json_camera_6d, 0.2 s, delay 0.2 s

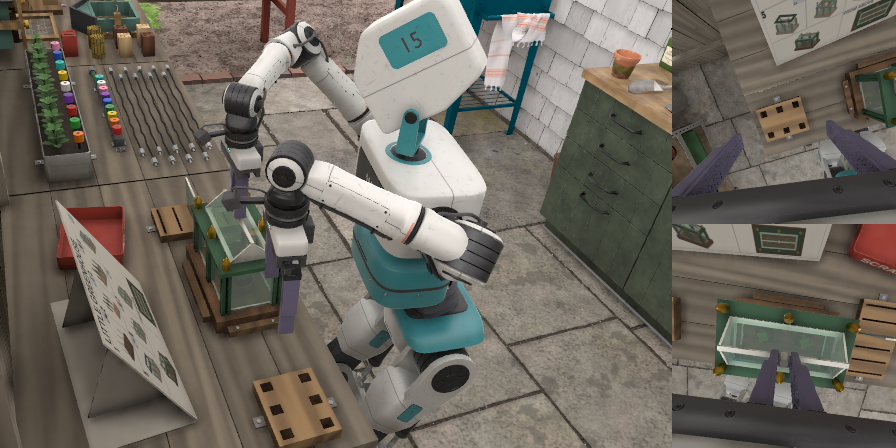R -211 -32 1491, -11 81 58, -39 -57 72, 18. L -97 123 1162, -11 81 58, -24 -59 77, 128. Base. Camera 1079, 11 -81 -58
{"right": {"position": [-0.211, -0.032, 1.491], "rotation": [-0.913, 0.146, -0.382, -0.393, -0.571, 0.721], "gripper": 0.018}, "left": {"position": [-0.097, 0.123, 1.162], "rotation": [-0.965, 0.050, -0.259, -0.238, -0.586, 0.774], "gripper": 0.128}, "base": [0.000, 0.000, 0.000]}

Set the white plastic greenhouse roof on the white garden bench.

{"right": {"position": [-0.214, -0.087, 1.473], "rotation": [-0.933, 0.113, -0.343, -0.343, -0.577, 0.741], "gripper": 0.000}, "left": {"position": [-0.097, 0.123, 1.162], "rotation": [-0.965, 0.050, -0.259, -0.238, -0.586, 0.774], "gripper": 0.128}, "base": [0.000, 0.000, 0.000]}
